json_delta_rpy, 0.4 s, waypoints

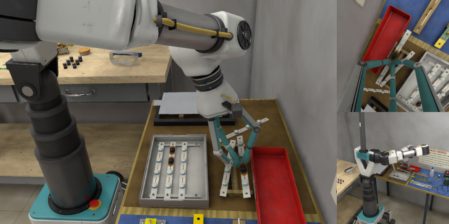R 559 -235 770, 31 -1 -95, -95 3 -32, 4, tips 0 -14 199, 5 3 199, -5 3 199. Camera 483 -774 1234, -12 84 -52, 99 9 -7

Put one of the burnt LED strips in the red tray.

{"arm": {"position": {"x": 71.1, "y": -27.3, "z": 4.7}, "rotation": {"roll": -0.2, "pitch": -11.1, "yaw": -1.4}, "grip": 0.00, "thumb": {"thumb_x": 0.0, "thumb_y": 3.5, "thumb_z": -0.5}, "index": {"index_x": -4.2, "index_y": -2.4, "index_z": -1.7}, "middle": {"middle_x": 4.2, "middle_y": -2.4, "middle_z": -1.7}}}
